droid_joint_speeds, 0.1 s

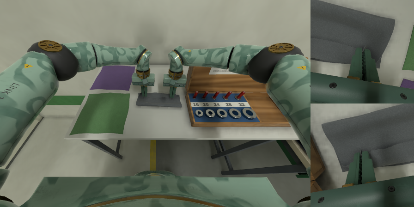R joints 98 15 -112 68 -99 91 -155, 532 -95 25, -18 1 -98, 5 100 0, 2. L joints 99 6 -116 60 -95 91 -162, 540 61 25, -18 2 -98, 6 100 1, 3. Torso joints 313. Base. Head 0 54. Camera 149 0 479, 58 0 -81, 0 -100 0

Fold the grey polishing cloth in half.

[0.00, 0.00, 0.00, 0.01, 0.00, 0.00, 0.01, 1.00, 0.00, 0.00, 0.00, -0.01, 0.00, 0.00, -0.01, 0.95, 0.000, 0.000, 0.000, 0.00, 0.00, 0.00]
